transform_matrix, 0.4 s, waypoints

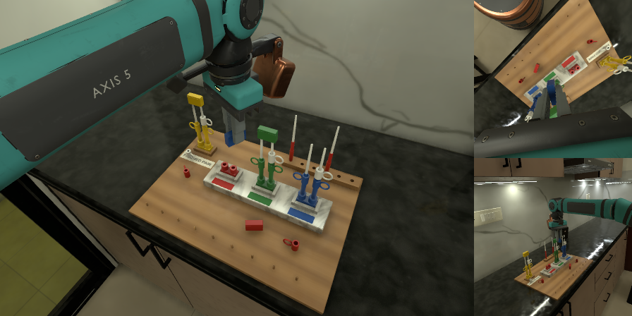R 656 -274 250, 0 0 -100, 69 73 0, 12. Camera 286 -381 587, 66 19 -72, 22 -97 -6
matrix: -0.727 0.686 0.002 0.656 0.686 0.727 0.003 -0.274 0.001 0.003 -1.000 0.250; gripper: 0.012

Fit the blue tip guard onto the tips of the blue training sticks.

matrix: -0.200 0.980 -0.003 0.667 0.980 0.200 0.003 -0.365 0.004 -0.003 -1.000 0.300; gripper: 0.000
